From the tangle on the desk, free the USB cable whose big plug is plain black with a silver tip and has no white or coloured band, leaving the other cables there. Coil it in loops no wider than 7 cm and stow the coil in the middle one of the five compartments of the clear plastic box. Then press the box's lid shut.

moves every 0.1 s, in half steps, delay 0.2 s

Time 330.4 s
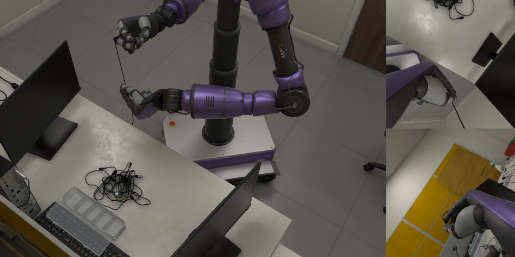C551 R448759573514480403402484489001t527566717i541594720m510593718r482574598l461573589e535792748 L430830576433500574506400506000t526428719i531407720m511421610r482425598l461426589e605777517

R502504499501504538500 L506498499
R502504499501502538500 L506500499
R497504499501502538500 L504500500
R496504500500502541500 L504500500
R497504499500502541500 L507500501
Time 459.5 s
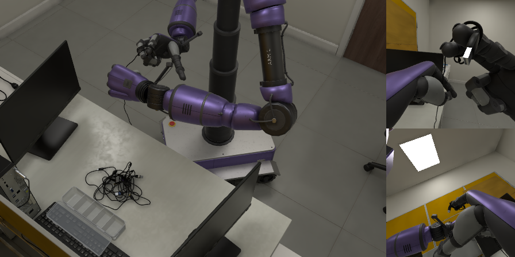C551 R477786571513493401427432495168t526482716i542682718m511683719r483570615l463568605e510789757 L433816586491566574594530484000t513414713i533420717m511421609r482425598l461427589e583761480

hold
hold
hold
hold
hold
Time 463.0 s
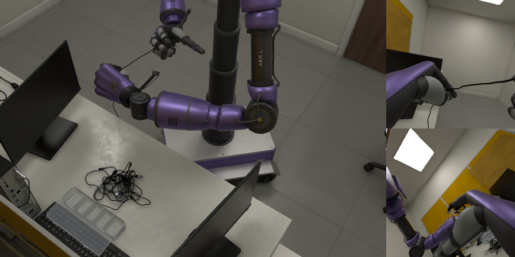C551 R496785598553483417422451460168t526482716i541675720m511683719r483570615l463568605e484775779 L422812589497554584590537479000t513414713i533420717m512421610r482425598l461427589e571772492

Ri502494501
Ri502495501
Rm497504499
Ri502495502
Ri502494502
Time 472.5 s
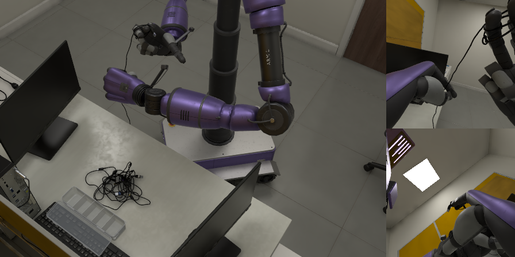C551 R476770582525466409425434504168t526482716i543685718m510688719r483570615l463568605e497787754 L429814585490558581596528491000t513414713i533420717m512421610r482425598l461427589e582763482

Ri502498501
Rm498501500
Ri502497501m498500500
hold
Ri502499500
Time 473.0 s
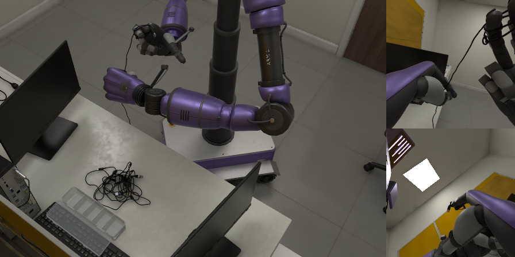C551 R476770582525466409425434504168t526482716i542683718m510685719r483570615l463568605e497787754 L429814585490558581596528491000t513414713i533420717m512421610r482425598l461427589e582763482

Rm499502500
Ri502501500
Ri502503499
hold
Ri501501500m499502499
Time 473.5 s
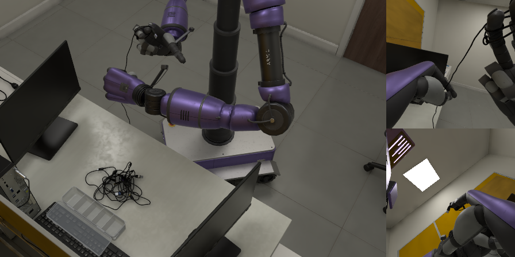C551 R476770582525466409425434504168t526482716i543682719m510684719r483570615l463568605e497787754 L429814585490558581596528491000t513414713i533420717m512421610r482425598l461427589e582763482

hold
Ri500499500
Rm499501500
hold
hold
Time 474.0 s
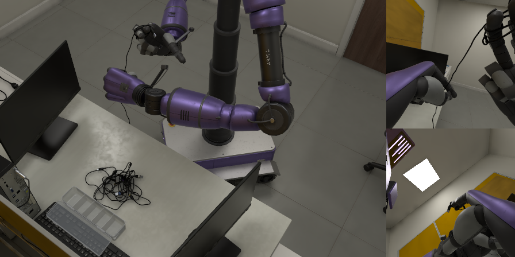C551 R476770582525466409425434504168t526482716i541681719m511683719r483570615l463568605e497787754 L429814585490558581596528491000t513414713i533420717m512421610r482425598l461427589e582763482

R487492498501500497500i502505498m499503499 L502500499499498498500
R470484496502500495500i502506498 L503502496498494497500
R449476494504502491500 L503506494497492495500
R433474491508504486500i502506498 L505508493497490495500
R429476487510504485500 L506504494499488494500
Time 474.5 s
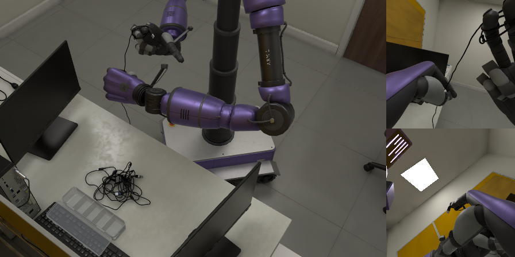C551 R471768581524466409423436504168t526482716i541681719m511683719r483570615l463568605e496787755 L429815585489559580596526494000t513414713i533420717m512421610r482425598l461427589e582761480

R431482483511506487500m500502500 L509504495498488492500e483494491
R446488485511506491500 L506502494499490494500e485500497
R464492488508506493500 L505500497498494497500e485510506
R483496494505506497500 L504500500499498498500e482512508
Le479512507
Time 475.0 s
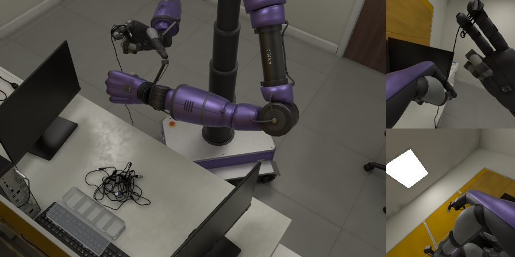C551 R453764577519472406416446500168t526482716i542684718m510684719r483570615l463568605e493785756 L429816583485561578598520503000t513414713i533420717m512421610r482425598l461427589e584758477

Ri501501500m501501500 L503498501
hold
Rm501500500
Ri500499501
hold
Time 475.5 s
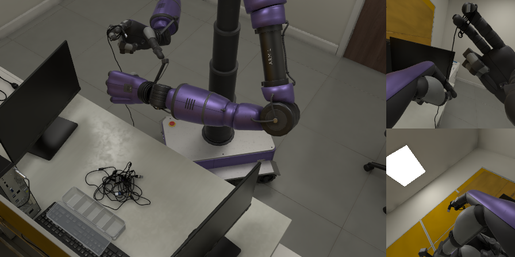C551 R451764576516473405415447501168t526482716i542685718m511684719r483570615l463568605e495786756 L429817583485562577598519503000t513414713i533420717m512421610r482425598l461427589e584758477

R504496500i500498501
Ri500498501
R503498501m499500500
hold
Rm499501499
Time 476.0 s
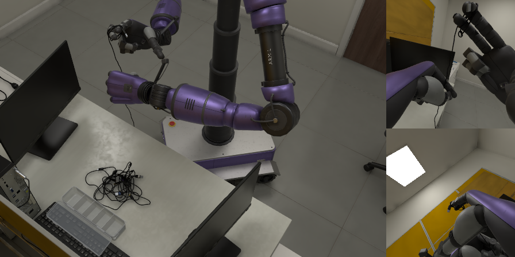C551 R451764576516473405415447501168t526482716i542683718m512683719r483570615l463568605e495786756 L429816583485562577598519503000t513414713i533420717m512421610r482425598l461427589e584758477

Ri500501500
hold
Ri500501500
Rm499502500
Ri501500500
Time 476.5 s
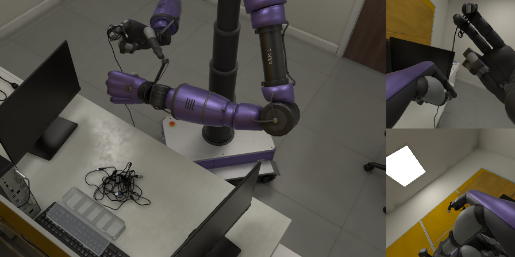C551 R451764576516473405416447501168t526482716i541683718m511683719r483570615l463568605e495786756 L429817583485562577598519503000t513414713i533420717m512421610r482425598l461427589e584758477

hold
hold
hold
hold
hold
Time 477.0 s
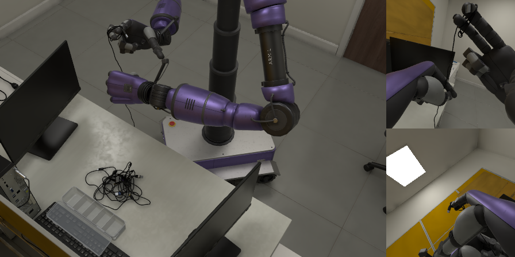C551 R451764576516473405416447501168t526482716i541682719m511683719r483570615l463568605e495786756 L429817583485562577598519503000t513414713i533420717m512421610r482425598l461427589e584758477

Ri502502500m500502500
hold
hold
Rm499502500
hold
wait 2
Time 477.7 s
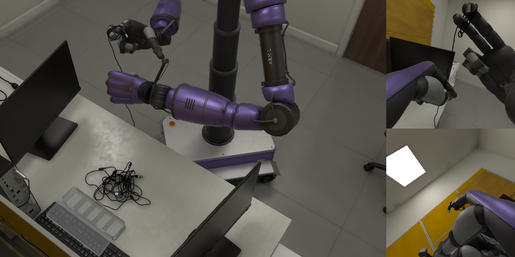C551 R451764576516473405415447501168t526482716i542683718m511683720r483570615l463568605e495786756 L429817583485562577598519503000t513414713i533420717m512421610r482425598l461427589e584758477

hold
hold
Rm499501499
hold
hold
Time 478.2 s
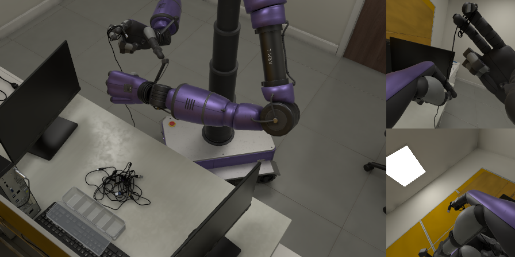C551 R451764576516473405415447501168t526482716i542683718m511683719r483570615l463568605e495786756 L429817583485562577598519503000t513414713i533420717m512421610r482425598l461427589e584758477

hold
hold
Ri501500500
Rm499502500
hold
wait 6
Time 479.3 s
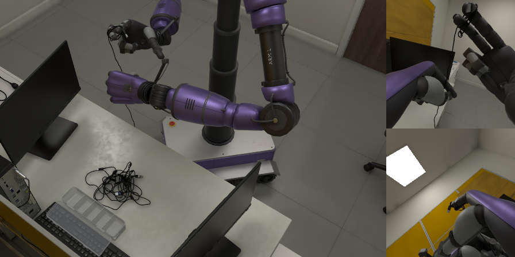C551 R451764576516473405415447501168t526482716i542683718m511683720r483570615l463568605e495786756 L429817583485562577598519503000t513414713i533420717m512421610r482425598l461427589e584758477

hold
hold
Rm499502500
hold
Rm499502499
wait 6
Rm498503500
hold
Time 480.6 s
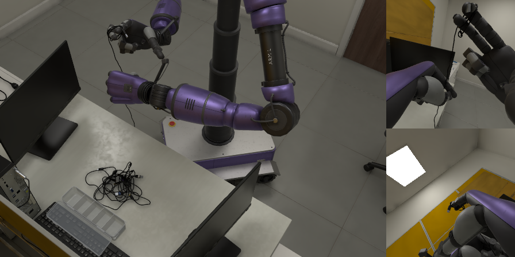C551 R451764576516473405415447501168t526482716i541683718m511683719r483570615l463568605e495786756 L429817583485562577598519503000t513414713i533420717m512421610r482425598l461427589e584758477

hold
hold
Ri502500500
Rm499502500
hold
hold
Rm499502499
hold
Rm499502499
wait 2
Ri502501499
hold
